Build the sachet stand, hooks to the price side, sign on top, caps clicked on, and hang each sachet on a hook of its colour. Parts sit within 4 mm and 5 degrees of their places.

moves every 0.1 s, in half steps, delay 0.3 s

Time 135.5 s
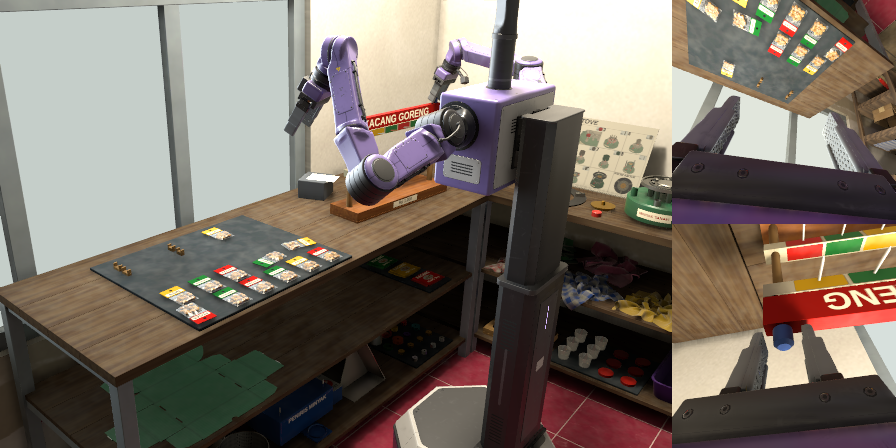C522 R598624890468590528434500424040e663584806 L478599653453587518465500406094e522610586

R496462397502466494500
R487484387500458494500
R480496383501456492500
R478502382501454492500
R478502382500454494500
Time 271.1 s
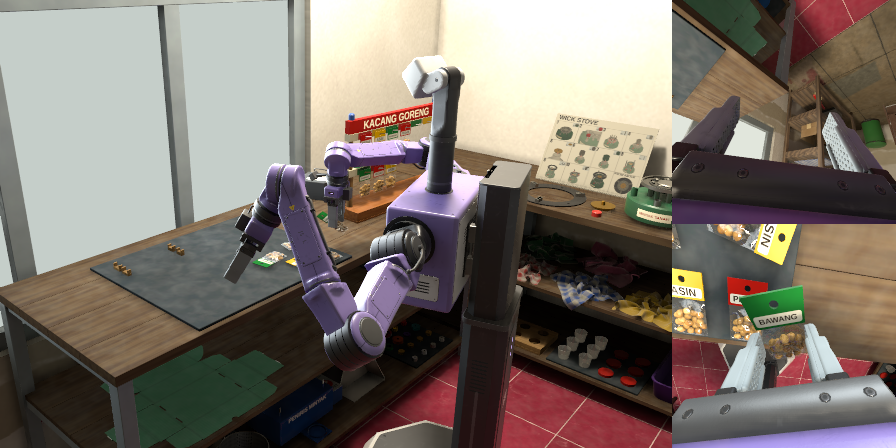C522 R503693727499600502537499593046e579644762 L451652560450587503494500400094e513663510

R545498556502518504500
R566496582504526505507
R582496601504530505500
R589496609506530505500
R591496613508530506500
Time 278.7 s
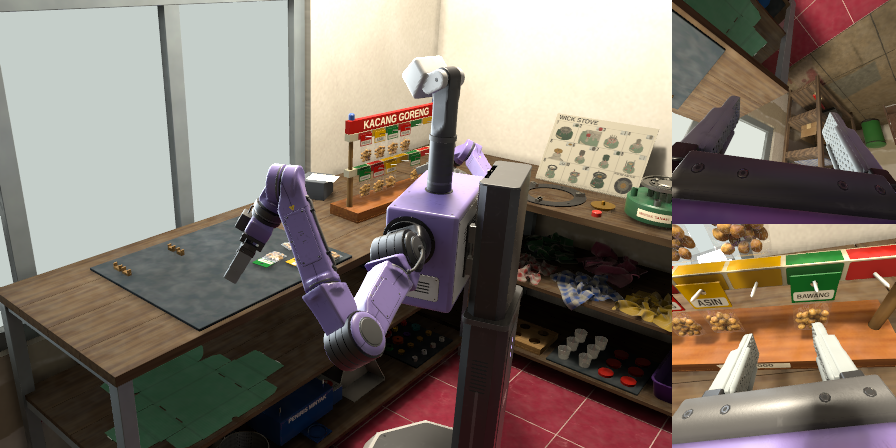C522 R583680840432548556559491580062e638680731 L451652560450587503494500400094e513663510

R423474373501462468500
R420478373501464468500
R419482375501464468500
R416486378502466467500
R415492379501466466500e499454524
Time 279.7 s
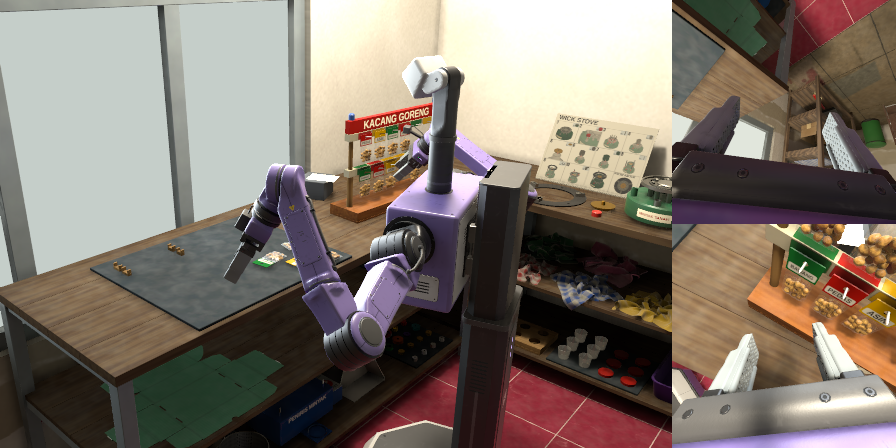C522 R552671791441576527507472596065e644665731 L451652560450587503494500400094e513663510

R407512391503472465500
R407514393505472466500
R406516395505474466500
R406518398505474466500
R402520400505474466500
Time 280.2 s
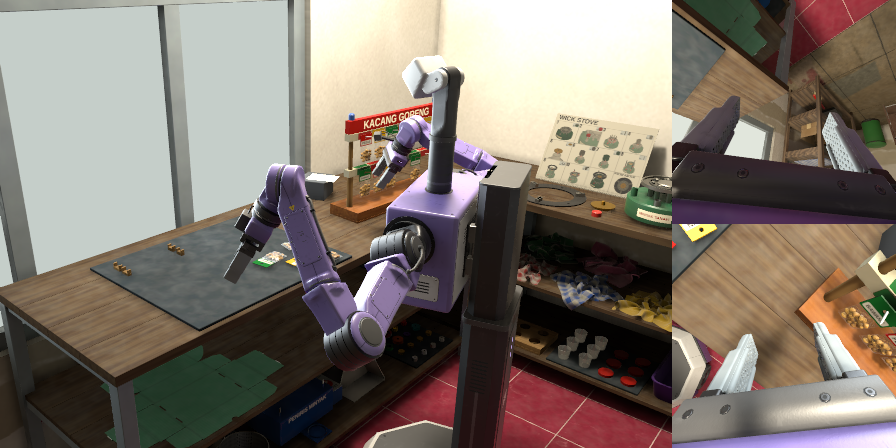C522 R532673767457589517479472593065e632655746 L451652560450587503494500400094e513663510

R403524403505474466500
R402526404507474468500
R401528406507476468500
R401530409509476467500
R399532412509476467500e316476495
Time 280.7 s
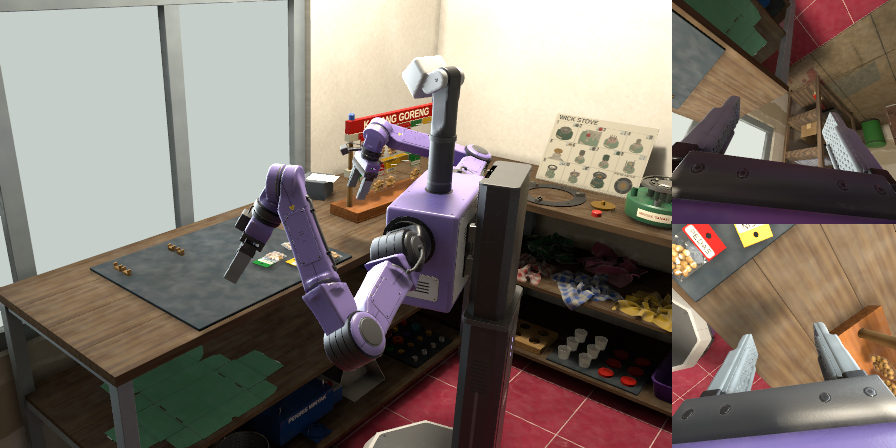C522 R515676749475596515458476588065e604647761 L451652560450587503494500400094e513663510

R397534414509476467500
R395536417510476470500
R394536418510476470500
R394538421512476471500
R393540426512476471500
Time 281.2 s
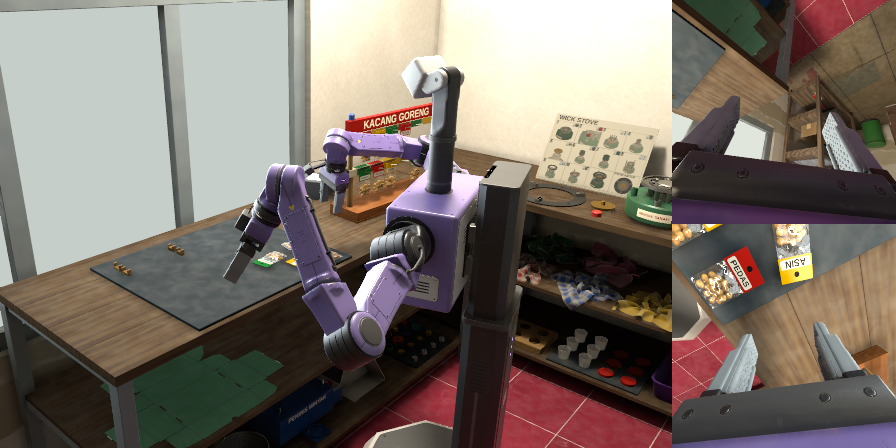C522 R495683731495598518439483578065e567641760 L451652560450587503494500400094e513663510

R391542429512476471500
R390542433512476471500
R391548439512476474500
R399556445512478477500
R419566457510482483500
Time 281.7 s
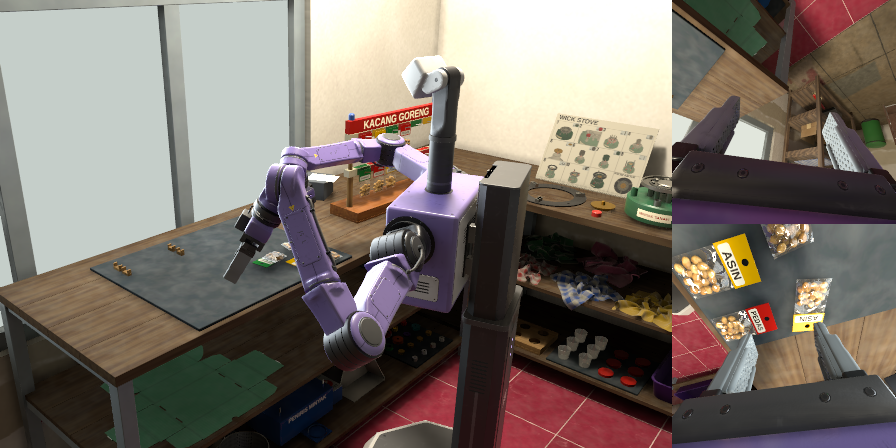C522 R473691716513596526425492566065e536637741 L451652560450587503494500400094e513663510

R448570473
R471560488502494497500
R488540499
hold
hold
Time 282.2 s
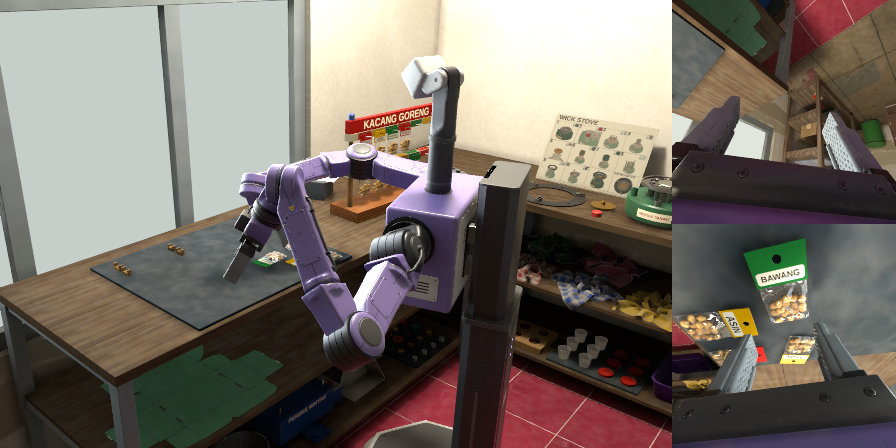C522 R456704706524591535417500556065e520642719 L450652560450587503494500400094e513663510

R499500502
hold
R499502502
R496512502
R494526501501500498500
R494536501
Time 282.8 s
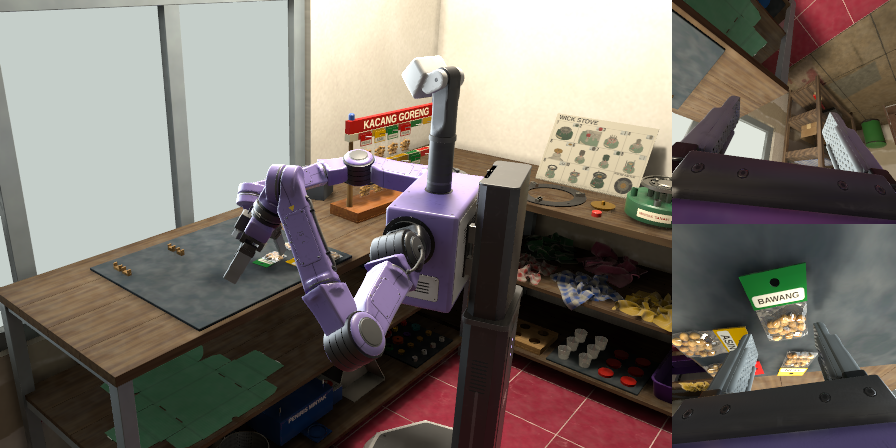C522 R456706706523591535417500555065e520644719 L450652560450587503494500400094e513663510

R497538500
R499528502
hold
hold
R500502500500500500483
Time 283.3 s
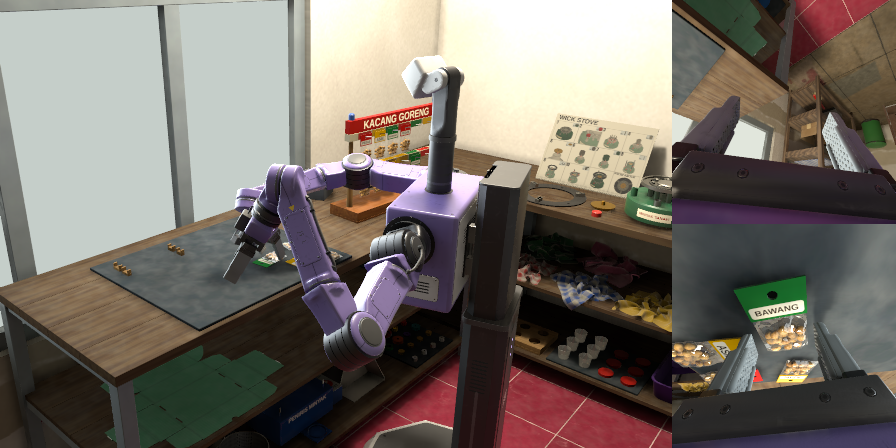C522 R455712706524590536417500555065e519647717 L450652560450587503494500400094e513663510

hold
hold
R500500500500500500492
hold
hold
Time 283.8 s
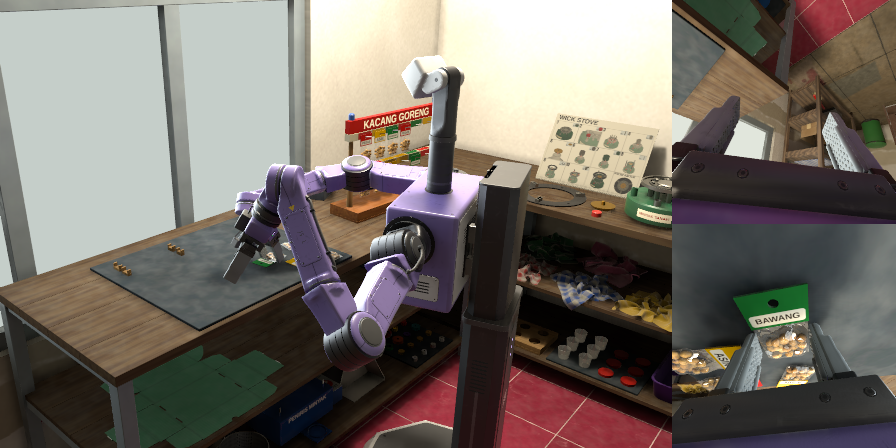C522 R455713706524590536417500555051e519648717 L450652560450587503494500400094e513663510

R502494501
R503470502499500502500
R508442509499502504509e512474527
R528424529499508512500e535460566
R553422552498516519500
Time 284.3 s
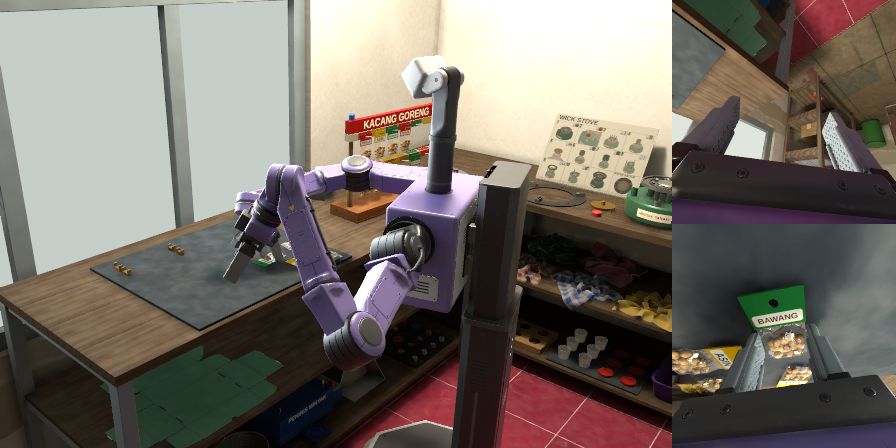C522 R455712706524590536417500555048e519647718 L450652560450587503494500400094e513663510

R577438577498522526500
R590452590494526531507
R598462596495528534500
R600466597495528534500
R600468597498528533500
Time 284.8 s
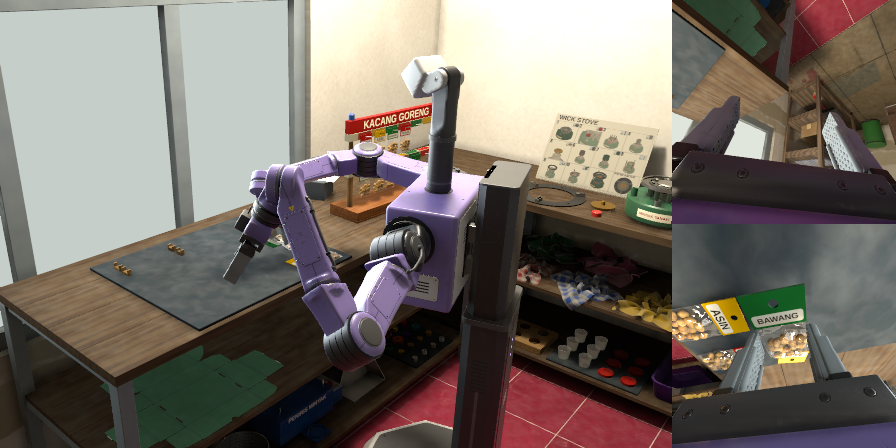C522 R465699717514594533423490563049e531641737 L450652560450587503494500400094e513663510

R599468598498528533500e655518586
R599468598498528533500
R599468601495528534500
R599468601495530534500
R599466601497530535500
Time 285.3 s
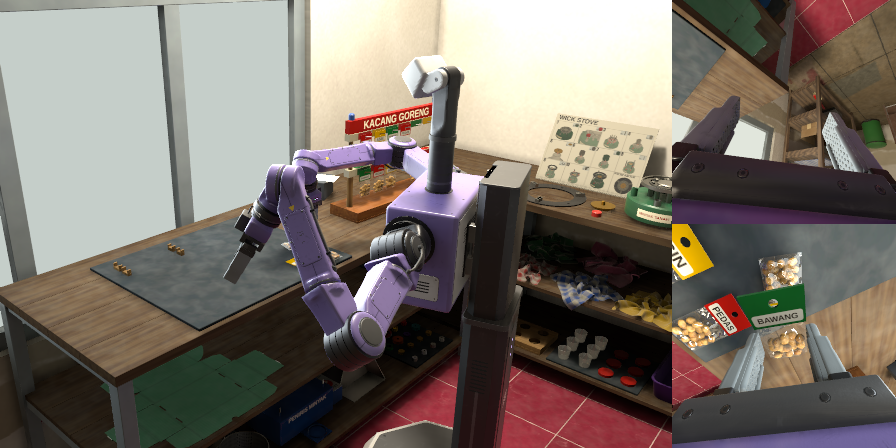C522 R484692736496596529441475576049e561643758 L451652560450587503494500400094e513664510

R599466598497530535500
R599466598497528535500
R599466598497528535500
R599466601498528533500
R598466600498528533500
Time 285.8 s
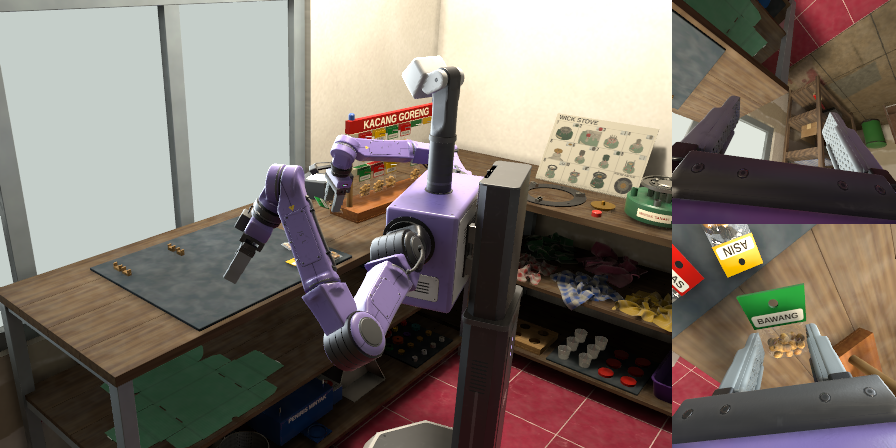C522 R504685756479593528464465587049e595647762 L451652560450587503494500400094e513663510

R598464600497528535500e634524438
R598464600497528535500
R599464601497528535500
R599464601497528535500
R598464603497528535500
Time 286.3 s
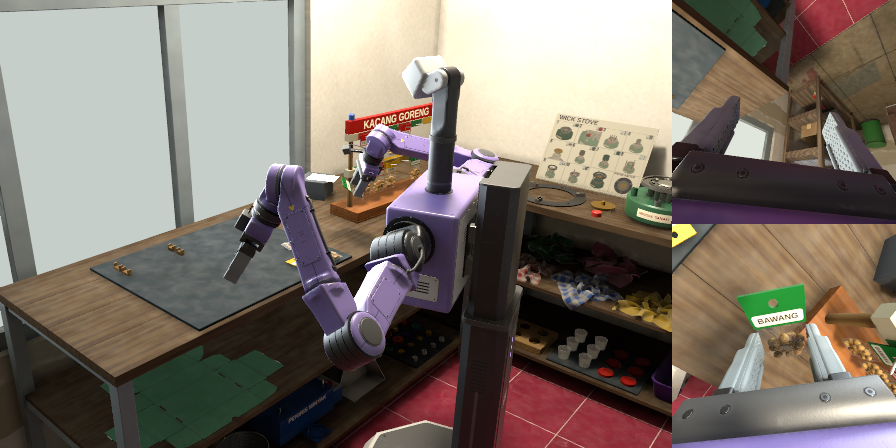C522 R523678776462587532490462592049e625652752 L451652560450587503494500400094e513663510

R598464603497528535500
R601464602497528535500
R601464602498528536500
R601464602498528536500
R601464602498528536500
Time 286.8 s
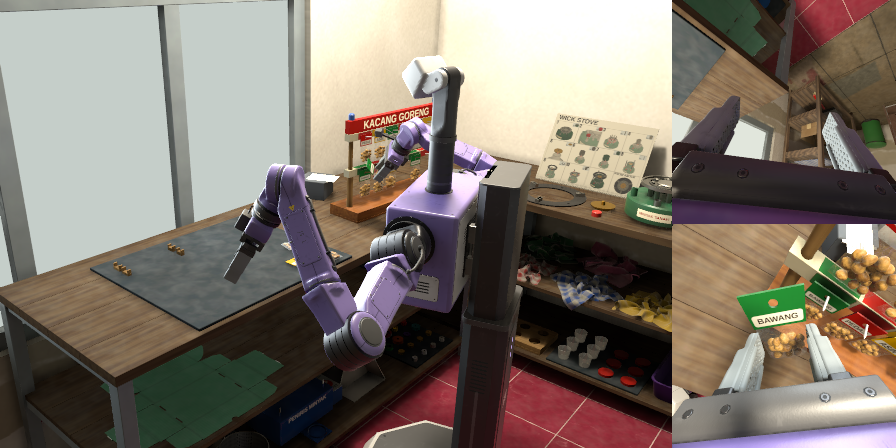C522 R543671797449577538517466592049e639660739 L451652560450587503494500400094e513663510

R601464602497528535500e507528480
R601462602497528535500e504520488
R601462602497528535500
R602462604498528536500
R602462604498528536500
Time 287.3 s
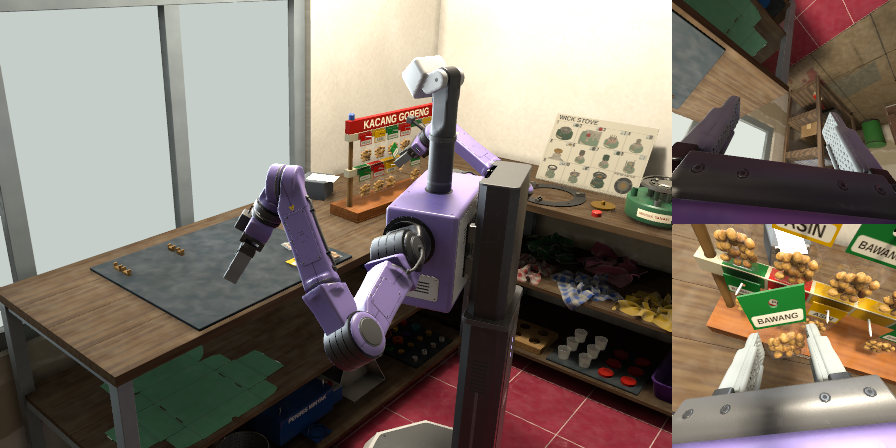C522 R563663817440564547542475587049e643667733 L451652560450587503494500400094e513663510

R602462604498528533500
R600464604498528533500
R580470607497528530500
R553478609498524529500
R517492598500518520500
